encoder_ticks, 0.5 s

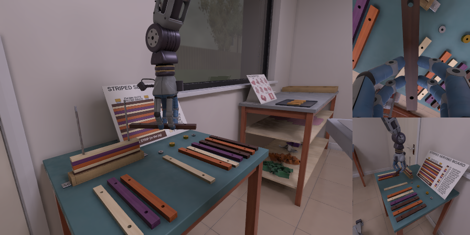R joints 14 38 114 0 29 59, 672 -117 987, -1 0 -100, 31 -95 0, 16, tips 18 -15 146, 18 16 145, -18 16 146, -18 -16 146. Torso joints 558. Base. Camera 385 331 1132, 48 -85 -23, -87 -49 -4
2202,2475,3348,2048,2374,2716,16,18,-15,146,18,16,145,-18,16,146,-18,-16,146,558,0,0,2048

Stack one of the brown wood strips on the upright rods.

2136,2455,3163,2051,2577,2402,1,18,7,135,18,-15,129,-18,-16,129,-18,16,129,558,0,0,2048
